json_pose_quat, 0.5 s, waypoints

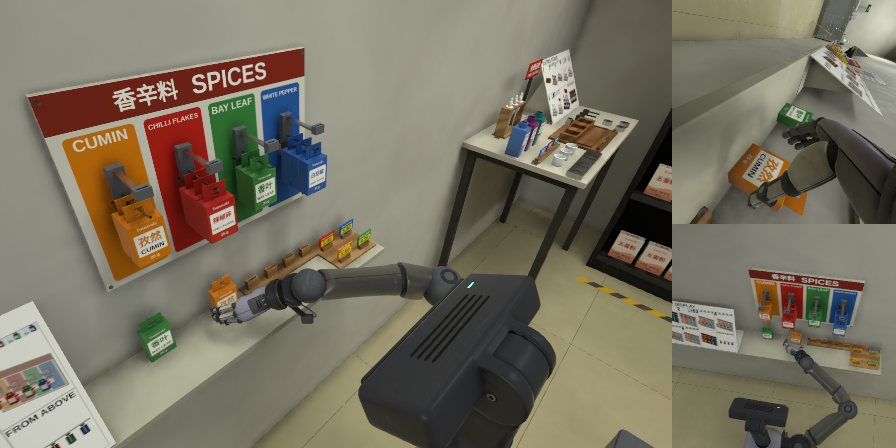R 596 -49 833, 83 -3 -56, 4 100 0, 78, tips 13 -6 105, 18 84 105, 3 85 106, -11 86 102. Base. Camera 32 271 1522, 53 -61 -58, -73 -68 4
{"arm": {"position": [0.596, -0.049, 0.833], "rotation": [0.471, 0.020, 0.882, -0.009], "gripper": 0.078, "thumb": [0.013, -0.006, 0.105], "index": [0.018, 0.084, 0.105], "middle": [0.003, 0.085, 0.106], "ring": [-0.011, 0.086, 0.102]}, "base": [0.000, 0.000, 0.000]}

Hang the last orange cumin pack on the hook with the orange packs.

{"arm": {"position": [0.633, -0.050, 0.808], "gripper": 0.059, "thumb": [0.013, 0.004, 0.105], "index": [0.018, 0.074, 0.105], "middle": [0.003, 0.076, 0.105], "ring": [-0.010, 0.076, 0.102]}}
